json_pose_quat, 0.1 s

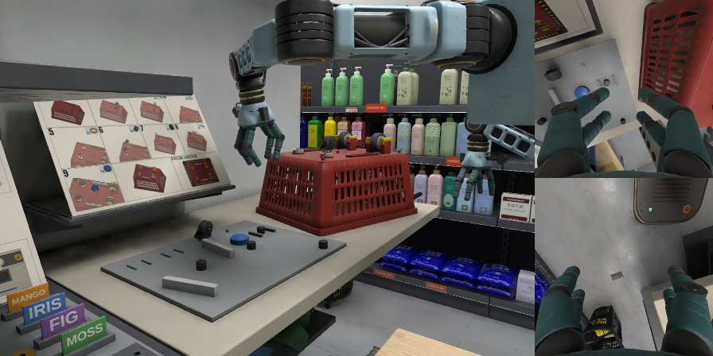R 334 -301 47, 0 0 -100, 0 100 0, 112, tips 19 -66 131, 19 66 131, -19 66 131, -19 -66 131. L 462 397 192, 1 -19 -98, 5 -98 19, 37, tips 18 26 131, 19 -27 131, -19 -26 131, -19 26 131. Base. Camera -363 887 303, 84 -51 -17, -52 -85 0
{"right": {"position": [0.334, -0.301, 0.047], "rotation": [0.001, 0.000, -1.000, 0.000], "gripper": 0.112, "thumb": [0.019, -0.066, 0.131], "index": [0.019, 0.066, 0.131], "middle": [-0.019, 0.066, 0.131], "ring": [-0.019, -0.066, 0.131]}, "left": {"position": [0.462, 0.397, 0.192], "rotation": [0.097, 0.995, 0.026, 0.001], "gripper": 0.037, "thumb": [0.018, 0.026, 0.131], "index": [0.019, -0.027, 0.131], "middle": [-0.019, -0.026, 0.131], "ring": [-0.019, 0.026, 0.131]}, "base": [0.000, 0.000, 0.000]}

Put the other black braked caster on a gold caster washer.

{"left": {"position": [0.462, 0.420, 0.178], "rotation": [0.111, 0.972, 0.206, 0.022], "ring": [-0.019, 0.027, 0.131]}}
